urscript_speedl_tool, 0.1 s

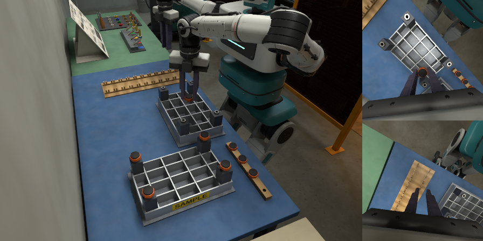R -69 492 1134, 0 100 -1, 65 0 -76, 24. L 28 530 771, 1 100 0, 97 -1 -24, 32. Base. Camera 687, 0 64 76, 100 0 0

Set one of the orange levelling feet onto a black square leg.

speedl(in_tool([0.000, 0.000, 0.000, 0.00, 0.00, 0.00]), a=5) # right
rq_move(208) # right
speedl(in_tool([0.145, -0.163, -0.051, 0.00, 0.02, -0.33]), a=5) # left
rq_move(255) # left
set_base([0.000, 0.000, 0.00])
